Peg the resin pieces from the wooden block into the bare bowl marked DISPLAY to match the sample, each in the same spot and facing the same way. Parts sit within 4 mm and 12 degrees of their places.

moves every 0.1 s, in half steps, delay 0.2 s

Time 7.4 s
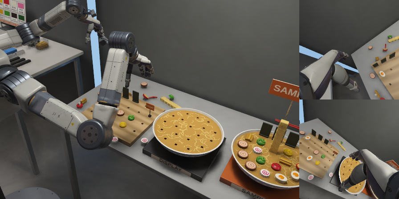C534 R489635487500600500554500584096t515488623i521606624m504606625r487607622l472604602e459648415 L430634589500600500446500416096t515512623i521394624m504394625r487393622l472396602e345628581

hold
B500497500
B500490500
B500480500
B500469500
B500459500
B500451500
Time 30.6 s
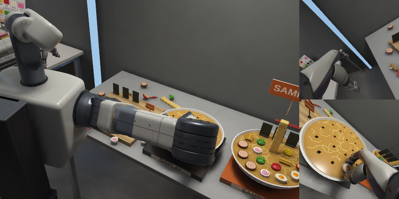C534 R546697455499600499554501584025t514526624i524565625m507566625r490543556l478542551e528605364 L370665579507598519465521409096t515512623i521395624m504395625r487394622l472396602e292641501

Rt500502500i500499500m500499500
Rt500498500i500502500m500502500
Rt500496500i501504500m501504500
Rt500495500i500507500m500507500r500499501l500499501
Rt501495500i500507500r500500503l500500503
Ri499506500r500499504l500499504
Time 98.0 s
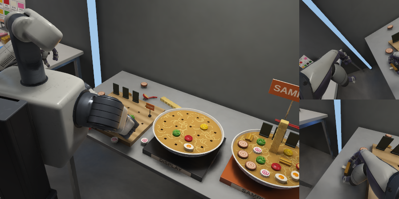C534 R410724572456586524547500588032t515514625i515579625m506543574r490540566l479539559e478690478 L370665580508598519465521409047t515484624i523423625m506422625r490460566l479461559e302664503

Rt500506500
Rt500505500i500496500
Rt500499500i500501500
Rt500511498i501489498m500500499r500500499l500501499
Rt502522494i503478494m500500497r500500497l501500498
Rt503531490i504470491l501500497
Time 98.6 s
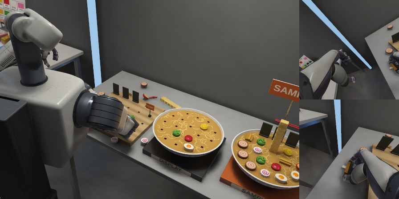C534 R410724572456586524547500588025t515520625i515575625m506543574r490540566l479539559e478690478 L370665580508598519465521409047t515484624i523423625m506422625r490460566l479461559e302664503

Rm500500497r500500497l501500497
Rt503530490i504470490m500500497r500500497
Ri503469490m500500497r500500497l500500498
Rm500500497r500500497l500500498
hold
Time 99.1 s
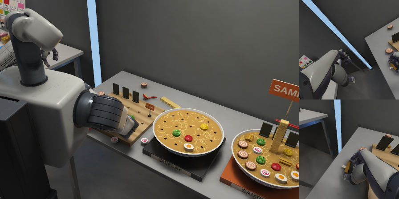C534 R410724572456586524547500588021t515523624i517573625m507543570r490540562l479539556e478690478 L370665580508598519465521409047t515484624i523423625m506422625r490460566l479461559e302664503

Rm500500497r500501497l500501498
hold
hold
R503482497m500501497r499501498l500501498
R507462496
R525446493497494500500
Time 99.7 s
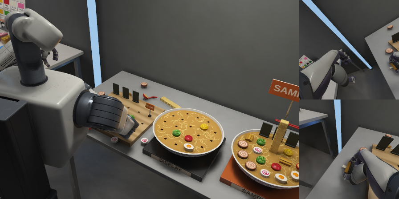C534 R410724572456586523547500588021t516523624i514573625m507544565r491541558l479540553e478690478 L370665580508598519465521409047t515484624i523423625m506422625r490460566l479461559e302664503

R544438487494488499500t502529490m500501499r500502499l500501499e553478508
R563428482490482498500e573468510
R573424479487476497500e580462507
R582430477489472499500e584462499
R588436475492472499500
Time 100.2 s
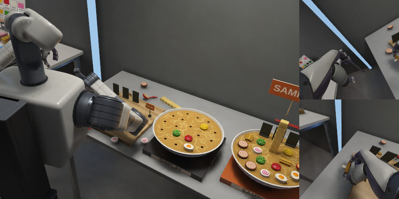C534 R420708568455588515538504592022t516522624i514573625m507545563r490543556l478542551e488686480 L370665580508598519465521409047t515484624i523423625m506422625r490460566l479461559e302664503

R594448470496472498500
R598458469500470497500
R603466465503470497500
R605470464506472498500t501530491
R604478459510474497500
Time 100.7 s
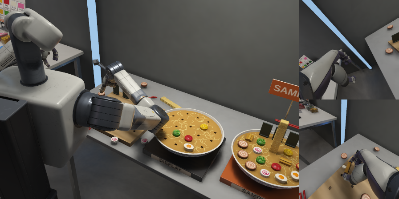C534 R444694560455589500514507599022t516522624i514573625m507545563r490543556l478542551e510678475 L370665580508598519465521409047t515484624i523423625m506422625r490460566l479461559e302664503

R602484458515476493500
R603488455516476492500e574476419
R600488455519478492500e570472415
R599492450521480491500
R598494449521480488500
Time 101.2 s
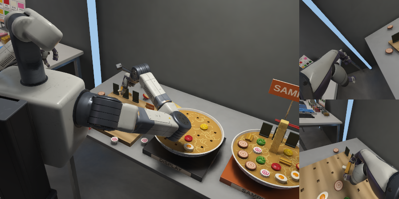C534 R471689549460592502492494599022t514522624i514572625m507545563r490543556l478542551e530672458 L370665580508598519465521409047t515484624i523423625m506422625r490460566l479461559e302664503

R595494446522480482500
R595496443525482480500
R594498439525484480500
R592500438524484478500
R589500438524484475500
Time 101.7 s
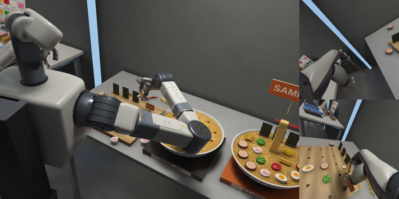C534 R497687536472595516473476593022t514522624i514572625m507545563r490543556l478542551e544664433 L370665580508598519465521409047t515484624i523423625m506422625r490460566l479461559e302664503

R583498437524486475500
R579498436524488473500
R570498438523488471500
R560498444519488472500
R555498450515490475500e494394464
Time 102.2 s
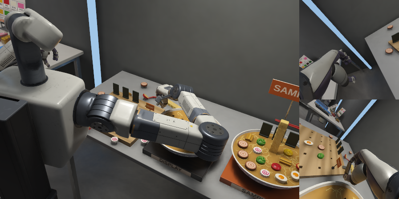C534 R520687520491593534455465582022t514522624i514572625m507545563r490543556l478542551e550644406 L370665580508598519465521409047t515484624i523423625m506422625r490460566l479461559e302664503

R555498450517490473500e486422457
R558496448519492472500
R556500442517492470500
R553500441516490469500
R547504441515490467500e474508436
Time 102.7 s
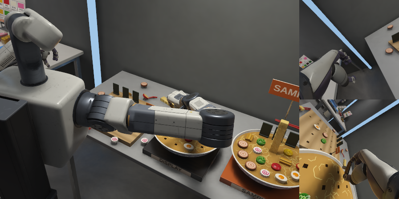C534 R535686506510587549440466573022t514522624i514572625m507545563r490543556l478542551e548619394 L370666580508598519465521409047t515484624i523423625m506422625r490460566l479461559e302664503

R543506442515490465500e471520433
R539506443515490465500e467530431
R537506444512490464500e465530435
R536506443511490466500e462536438
R534506444512492464500e457546437 Le501498502
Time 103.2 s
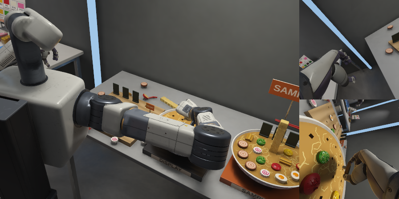C534 R547686493528574561427476564022t514522624i514572625m507545563r490543556l478542551e541621376 L370665580508598519465521409047t515484624i523423625m506422625r490460566l479461559e302664503

R534508447512492464500e452558441 Le501500502
R534510447512492467500e451566450
R530518455509494472500e454568460
R517532473505496483500e470560478
R508534491502498493500e485546494
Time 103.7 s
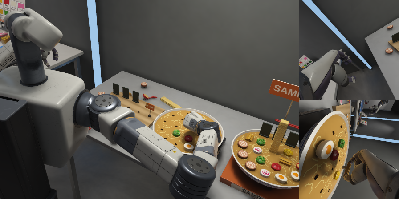C534 R557687478545554571417496555022t514522624i514572625m507545563r490543556l478542551e529635361 L370665580508598519465521409047t515484624i523423625m506422625r490460566l479461559e302664503

R502520499
R502508499
hold
hold
hold
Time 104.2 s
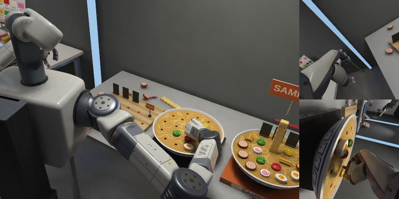C534 R559693475547550573416500554022t514522624i514572625m507545563r490543556l478542551e524644358 L370665580508598519465521409047t515484624i523423625m506422625r490460566l479461559e302664503

hold
R501504502498502501500e500502500
R501506502496502501500e501504502
R500506500496502501500e498510501
R500504500e498508501
R500504500e500500500
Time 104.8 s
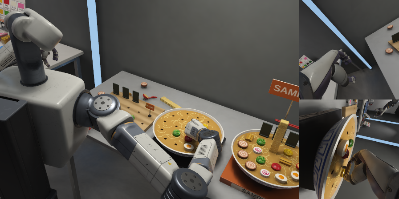C534 R559693475547552571417500555022t514522624i514572625m507545563r490543556l478542551e525645358 L370665580508598519465521409047t515484624i523423625m506422625r490460566l479461559e302664503

R500504500e501500502
R500506500
R500506500
hold
R500502500
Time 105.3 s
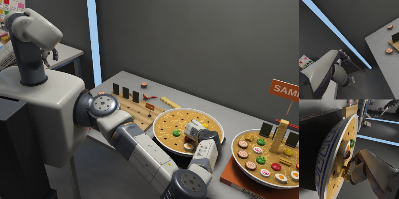C534 R559695475548552571417501555022t514522624i514572625m507545563r490543556l478542551e525646358 L370665580508598519465521409047t515484624i523423625m506422625r490460566l479461559e302664503

R500502500
hold
hold
hold
R500502500
R500506500
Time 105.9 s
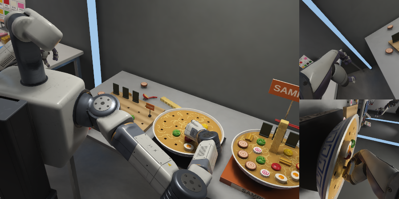C534 R559695475548552571417500555022t514522624i514572625m507545563r490543556l478542551e525646358 L370665580508598519465521409047t515484624i523423625m506422625r490460566l479461559e302664503

R500508500
R500510500500502503500
R500510500
R500508500
R500504500
